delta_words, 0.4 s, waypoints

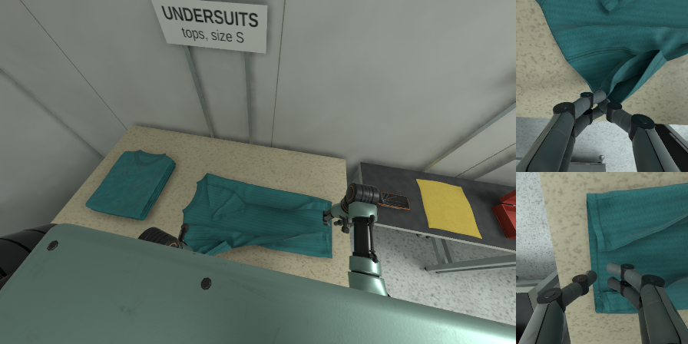R 306 739 228, -4 100 -5, -98 -3 20, 13, tips 0 -16 145, 12 15 146, -12 15 146. L -237 692 95, 1 100 4, 98 0 -20, 0, tips 0 4 145, 12 -3 147, -12 -2 146. Base. Head 12 57. Camera 818, 0 84 54, 100 0 0

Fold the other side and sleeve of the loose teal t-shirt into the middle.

R right 0 tipaway 0 open 1t500500500i500500500m500500500 L left 9 down 27 near 42 tipaway 0t500471480i500526485m500523486 B499500500
